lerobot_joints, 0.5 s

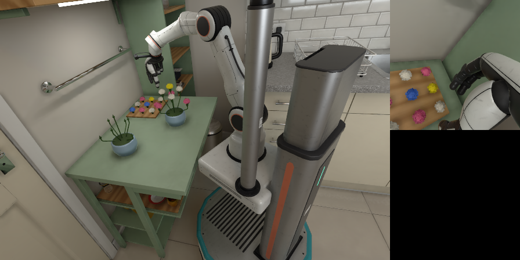R joints -1 21 87 -28 43 16, 763 -10 179, 1 0 -100, 96 -28 1, 68, tips 22 21 177, 33 111 178, 9 111 178, -14 57 93, -30 55 85. Torso joints 383. Base. Camera -313 560 633, 64 -50 -58, -67 -74 -11
{"j1.pos": -0.6, "j2.pos": 20.8, "j3.pos": 87.3, "j4.pos": -28.1, "j5.pos": 42.6, "j6.pos": 16.4, "grip.pos": 50, "thumb_x.pos": 21.7, "thumb_y.pos": 21.3, "thumb_z.pos": 176.6, "index_x.pos": 33.3, "index_y.pos": 111.2, "index_z.pos": 178.1, "middle_x.pos": 8.6, "middle_y.pos": 111.0, "middle_z.pos": 178.0, "ring_x.pos": -13.8, "ring_y.pos": 57.2, "ring_z.pos": 93.5, "little_x.pos": -30.2, "little_y.pos": 55.4, "little_z.pos": 84.8, "t1.pos": 382.7, "forward.pos": 0.0, "left.pos": 0.0, "turn_left.pos": 0.0}

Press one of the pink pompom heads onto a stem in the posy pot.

{"j1.pos": -4.0, "j2.pos": 24.4, "j3.pos": 93.1, "j4.pos": -34.6, "j5.pos": 32.6, "j6.pos": 31.6, "grip.pos": 50, "thumb_x.pos": 21.7, "thumb_y.pos": 21.9, "thumb_z.pos": 176.6, "index_x.pos": 33.5, "index_y.pos": 110.9, "index_z.pos": 178.1, "middle_x.pos": 8.6, "middle_y.pos": 111.4, "middle_z.pos": 178.0, "ring_x.pos": -13.8, "ring_y.pos": 57.3, "ring_z.pos": 93.2, "little_x.pos": -30.0, "little_y.pos": 55.4, "little_z.pos": 84.8, "t1.pos": 382.8, "forward.pos": 0.0, "left.pos": -0.1, "turn_left.pos": 0.0}
